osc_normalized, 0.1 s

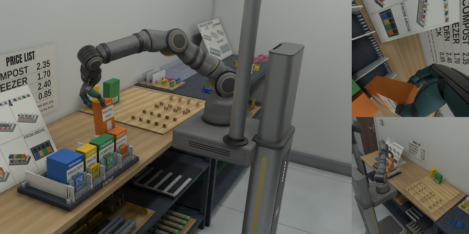R 396 340 229, -33 -48 -81, 94 -11 -32, 35, tips 11 15 104, 18 62 105, 4 63 105. Base. Camera -457 1504 757, 40 -84 -36, -89 -45 6

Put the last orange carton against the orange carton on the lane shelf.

[0.000, -0.003, -0.042, 0.000, 0.000, 0.000, 0.50, 0.000, 0.000, 0.000, 0.000, 0.000, 0.000, 0.000, 0.000, 0.000, 0.000, 0.000, 0.000]
